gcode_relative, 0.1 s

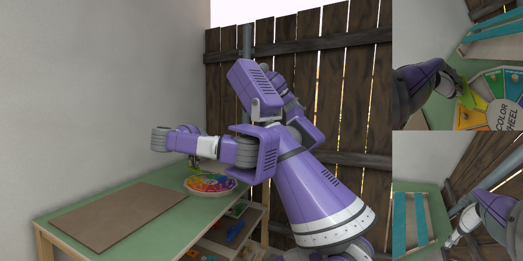R 474 -409 437, 0 0 -100, 87 -50 0, 96, tips 15 -12 123, 21 106 124, 4 106 125, -13 107 122. L 550 6 97, 11 -2 -99, -92 38 -10, 7, tips 15 -36 125, 24 -58 125, 6 -59 126, -10 -41 63. Base. Camera -342 800 469, 74 -66 -14, -67 -74 -2

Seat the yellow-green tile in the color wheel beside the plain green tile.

T2 G91 G1 X-0.4 Y-12.6 Z-6.7 A0.2 B-0.2 C-0.6 S0.0
